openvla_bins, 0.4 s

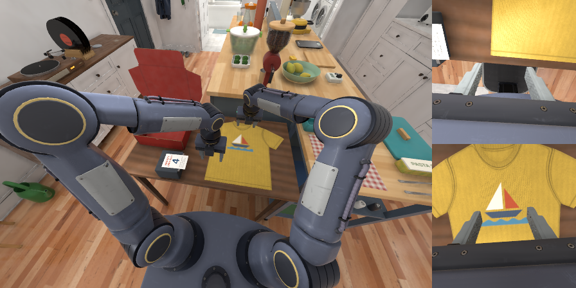R 155 -102 743, 5 35 94, 99 12 -10, 70. L -18 56 607, 0 61 80, 99 12 -10, 67. Base. Camera 688, 0 -61 -80

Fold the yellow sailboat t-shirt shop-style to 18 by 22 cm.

101 103 184 144 131 126 144 142 158 154 128 127 129 139 128 128 128
